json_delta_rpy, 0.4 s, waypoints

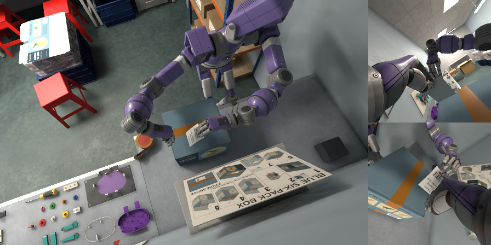R 447 -504 1156, 28 -5 -96, 19 98 0, 0, tips 15 41 124, 21 51 126, 4 50 125, -13 51 122. L 467 -346 1179, -5 -74 -67, 4 67 -74, 0, tips 15 -42 124, 21 -53 125, 4 -54 125, -13 -48 120. Base. Camera 740 -450 2097, -34 5 -94, 35 93 -8

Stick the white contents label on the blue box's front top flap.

{"right": {"position": {"x": 2.5, "y": 13.4, "z": -13.3}, "rotation": {"roll": 0.0, "pitch": 1.6, "yaw": 0.0}, "grip": 0.01, "thumb": {"thumb_x": 0.6, "thumb_y": 3.4, "thumb_z": -1.5}, "index": {"index_x": -0.3, "index_y": -3.4, "index_z": -1.4}, "middle": {"middle_x": 0.1, "middle_y": -0.3, "middle_z": -0.6}, "ring": {"ring_x": 0.0, "ring_y": 0.7, "ring_z": 0.0}}, "left": {"position": {"x": -1.4, "y": -4.9, "z": -33.4}, "rotation": {"roll": -0.4, "pitch": -0.6, "yaw": 3.4}, "thumb": {"thumb_x": 2.6, "thumb_y": -10.1, "thumb_z": -3.4}, "index": {"index_x": -0.5, "index_y": 7.6, "index_z": -3.1}, "middle": {"middle_x": 0.5, "middle_y": 3.1, "middle_z": -1.1}, "ring": {"ring_x": 0.0, "ring_y": -0.1, "ring_z": 0.1}}}
